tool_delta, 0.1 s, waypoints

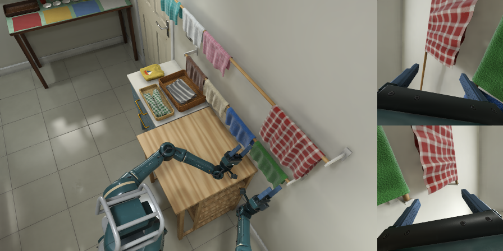R 438 1138 466, 56 -76 32, -68 -65 -35, 101. L 321 1121 679, 56 -77 30, 67 64 37, 101. Base. Camera 1510, 3 81 59, 100 -3 0

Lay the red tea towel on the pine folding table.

R498499523502500500500 L499502525498500500500 B500500500
